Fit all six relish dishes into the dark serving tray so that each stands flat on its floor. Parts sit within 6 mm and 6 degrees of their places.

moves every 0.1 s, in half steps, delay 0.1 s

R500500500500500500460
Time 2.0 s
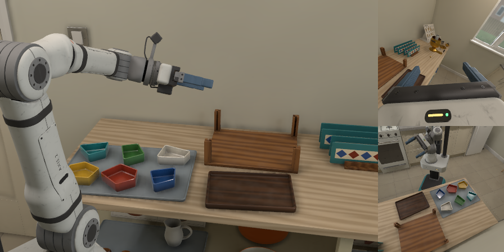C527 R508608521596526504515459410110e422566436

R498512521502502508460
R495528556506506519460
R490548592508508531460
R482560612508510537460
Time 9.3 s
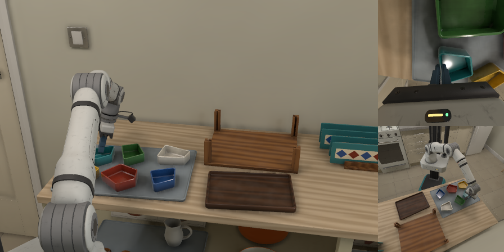C527 R411713622472596493523500403004e428619541

R516406491500512500500
R545408472500534498500
R577434456500556498500
R595462446500570500500
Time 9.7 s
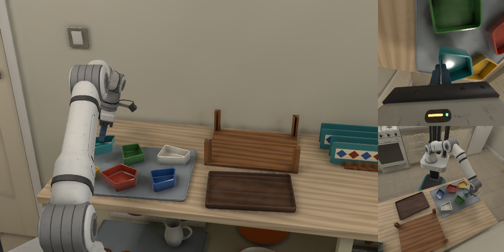C527 R419695617472596500503500400004e432605532

R602482440498576500500
R604494440498578500500
R604498440498578500500
R606498438498578500500
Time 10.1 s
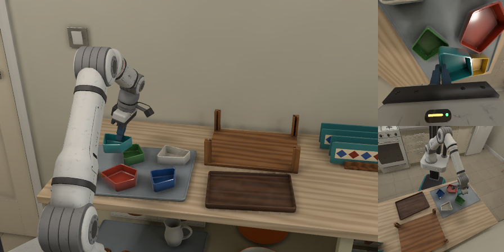C527 R440694606475596514450500413004e440591519

R608498437498578498500
R608498437498578498500
R608500437498578498500
R608500437498578500500
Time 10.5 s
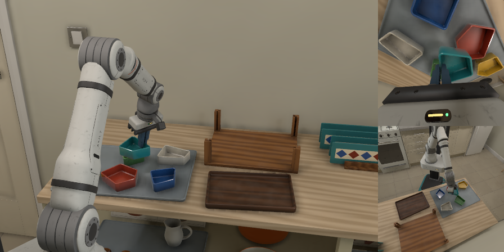C527 R459694595484596524416499446004e447584508

R608500437498578500500
R609498435498578498500
R609498435500578498500
R609498433500578498500
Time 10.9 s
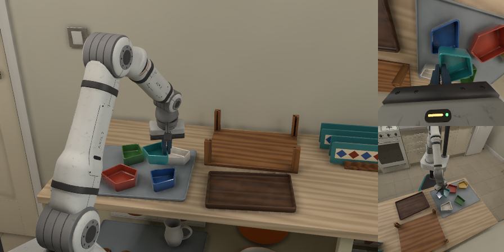C527 R484694580500596528400499505004e452580499

R609500433498578500500
R609500433498578500500
R609500433498578500500
R606500431498578498500
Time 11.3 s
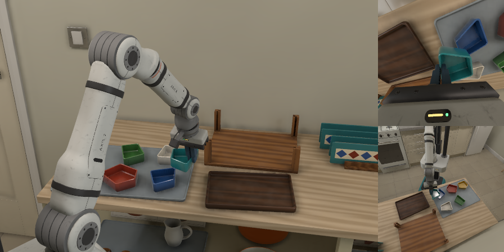C527 R503694568513596525414498551004e457579494

R606500431498578498500
R608500431500578498500
R608502431500578500500
R606504429498578500500
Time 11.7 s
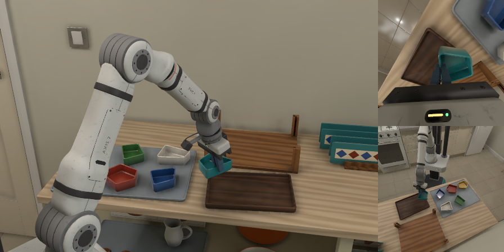C527 R525694555523596514453499588004e465581492

R601510435498574498500
R590518441498568498500
R567526456500550498500
R540530476500530500500
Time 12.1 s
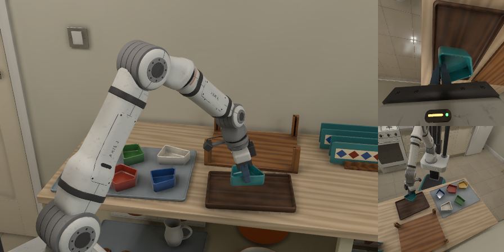C527 R544697542527596501501499600004e475586492

R516526491500512500500
R505516497
R500506500
hold
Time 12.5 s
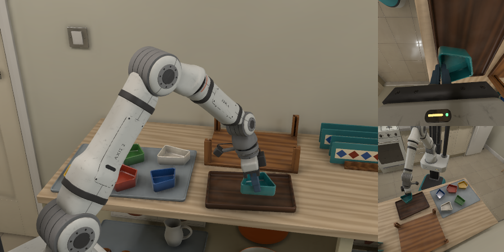C527 R548702540527596498510499600004e477588493

R498500500
hold
hold
R500510500500500498500
R502522500
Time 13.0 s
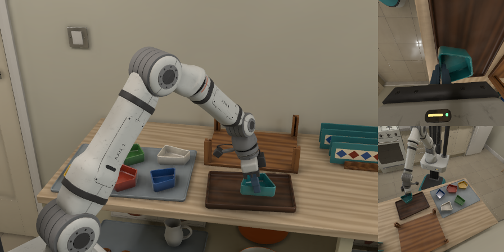C527 R547702540527596498509499600004e477589494

R500532500
R500534500
R499532496
R499530494
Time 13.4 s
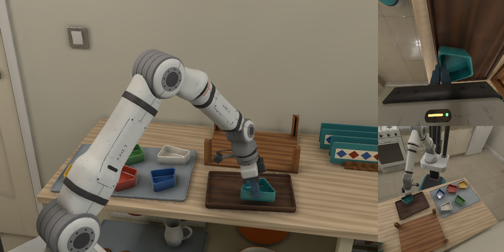C527 R548709540527596498510500600004e480592496

R499522496
R499514496
R500506498
R500504498
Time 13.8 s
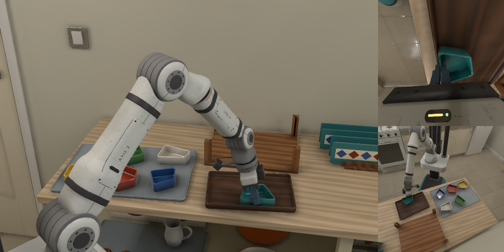C527 R548713539528596498509499600004e481593497

hold
hold
R500504498498502502518
hold
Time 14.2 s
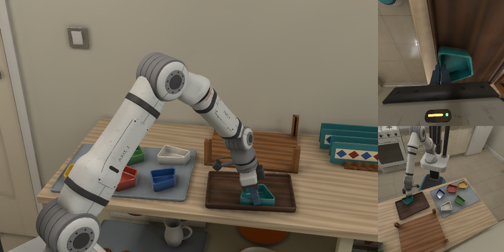C527 R548713539528596498510499600006e481593497

hold
hold
hold
hold
R500480500
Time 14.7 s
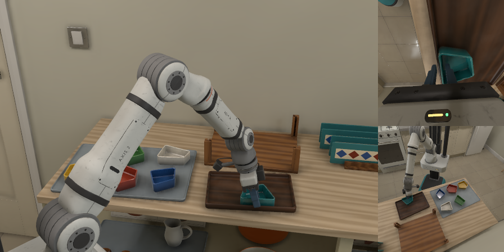C527 R548713539527596497510500599022e481593497

R498444500
R474424511500496500500
R432430526500492500500
R396454542500490500500
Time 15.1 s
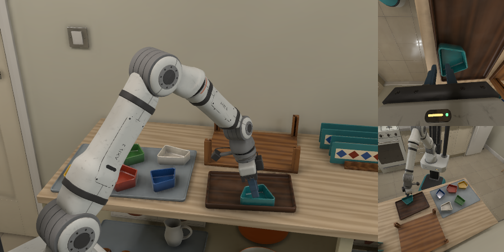C527 R542702541527596498508500600022e474586494

R381474547500490500500
R377488547500490500500
R375496548500488500500
R373498548500488502500
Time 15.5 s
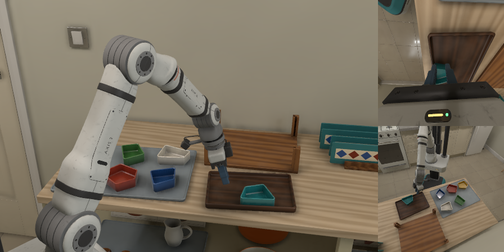C527 R517698550528596500500500600022e460580495

R375500546500488502500
R375500548500488502500
R375500548500488500500
R375500548500490500500
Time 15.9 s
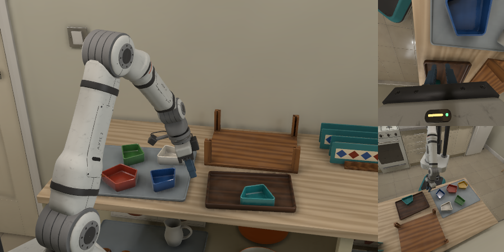C527 R492698560528596503492500600022e449578497

R375500548500490502500
R375500548498488502500
R375500548500488502500
R375500548500488502500
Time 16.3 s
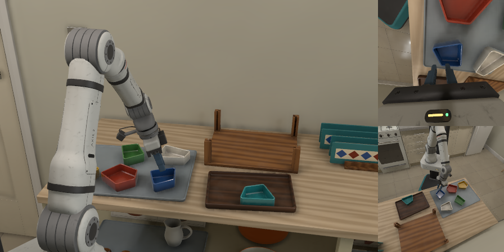C527 R463698570527596505483500599022e438578501

R377500547500488502500
R375498550500488500500
R375500548500488500500
R375500548500488500500
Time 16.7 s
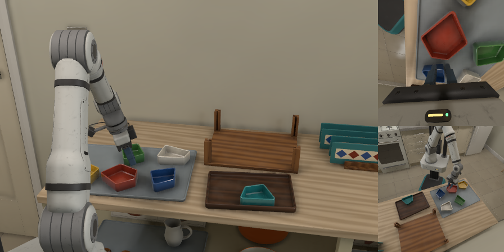C527 R438698580527596507475500597022e427580506

R377500547500490502500
R377502547500490502500
R375502548500488502500
R382506544500488500500
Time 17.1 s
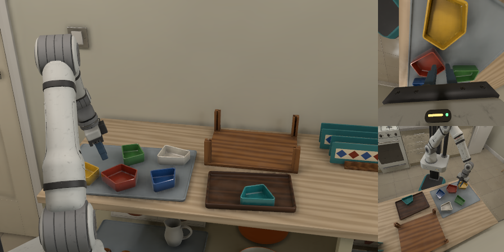C527 R416698588526596508468500595022e416585512

R394512540500490500500
R417520531500492502500
R443526522500494502500
R470524512
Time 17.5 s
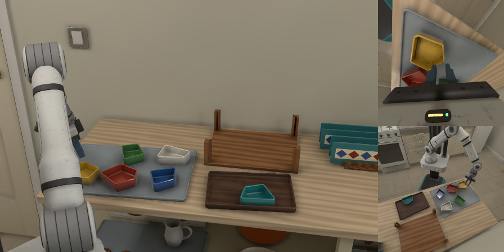C527 R398701594525596510463500593022e407592517

hold
hold
hold
hold
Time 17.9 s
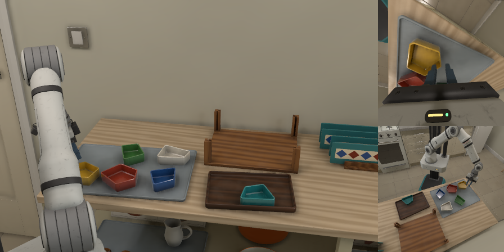C527 R397703595525596510463500593022e406593518

R500522498
R499544496502498500500
R499554496
R500542498
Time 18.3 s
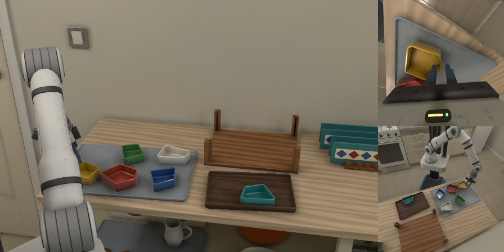C527 R396710595525596511462500592022e405595521

R502524498
hold
hold
R500500500
hold
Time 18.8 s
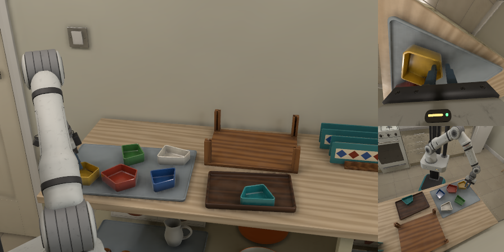C527 R397713594525596511462499592022e405597522

R500500500500500498478
hold
hold
hold
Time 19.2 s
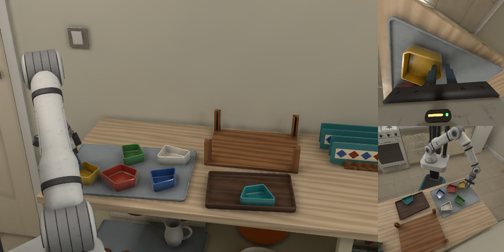C527 R397713594526596511462500592008e404597522

hold
hold
R500476500
R500436500
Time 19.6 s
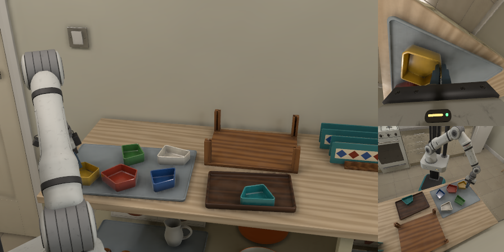C527 R397713594526596511462500592004e404597521

R518406496500492502500
R555406489498480500500
R592432481498466500500
R615462475498456500500
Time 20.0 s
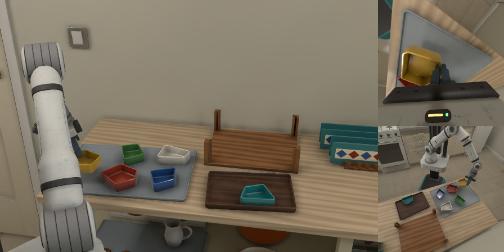C527 R406695593524596514450500587004e412586512

R625484471500452500500
R629492470500450500500
R629496470498450500500
R629496470498450498500
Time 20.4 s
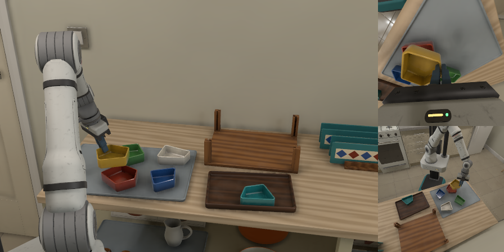C527 R428693588518596521427499568004e426579503

R629498470498450498500
R629498470500448498500
R629498470500448500500
R628496468500448500500
